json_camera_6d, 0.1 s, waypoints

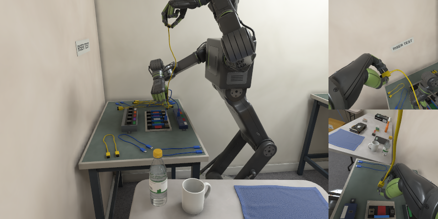R 13 -30 1154, 32 91 28, -22 35 -91, 11, tips 15 28 124, 15 64 125, 6 43 74, -10 40 66, -22 39 60. L 23 -366 939, -41 72 56, 91 36 21, 12, tips 15 -32 124, 24 -60 126, 6 -60 125, -11 -43 56, -22 -42 51. Base. Camera 553, -1 -94 -35
{"right": {"position": [0.013, -0.030, 1.154], "rotation": [0.922, -0.234, -0.308, -0.215, 0.353, -0.911], "gripper": 0.011, "thumb": [0.015, 0.028, 0.124], "index": [0.015, 0.064, 0.125], "middle": [0.006, 0.043, 0.074], "ring": [-0.010, 0.040, 0.066], "little": [-0.022, 0.039, 0.060]}, "left": {"position": [0.023, -0.366, 0.939], "rotation": [0.051, -0.598, 0.800, 0.909, 0.359, 0.211], "gripper": 0.012, "thumb": [0.015, -0.032, 0.124], "index": [0.024, -0.060, 0.126], "middle": [0.006, -0.060, 0.125], "ring": [-0.011, -0.043, 0.056], "little": [-0.022, -0.042, 0.051]}, "base": [0.000, 0.000, 0.000]}

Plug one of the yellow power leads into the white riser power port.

{"right": {"position": [0.013, -0.030, 1.155], "rotation": [0.922, -0.229, -0.310, -0.219, 0.352, -0.910], "gripper": 0.000, "thumb": [0.015, 0.036, 0.125], "index": [0.016, 0.056, 0.125], "middle": [0.006, 0.043, 0.074], "ring": [-0.010, 0.041, 0.065], "little": [-0.021, 0.039, 0.059]}, "left": {"position": [0.023, -0.366, 0.940], "rotation": [0.053, -0.603, 0.796, 0.908, 0.362, 0.213], "gripper": 0.000, "thumb": [0.016, -0.044, 0.120], "index": [0.023, -0.055, 0.124], "middle": [0.005, -0.053, 0.122], "ring": [-0.011, -0.043, 0.055], "little": [-0.021, -0.041, 0.052]}, "base": [0.000, 0.000, -0.001]}
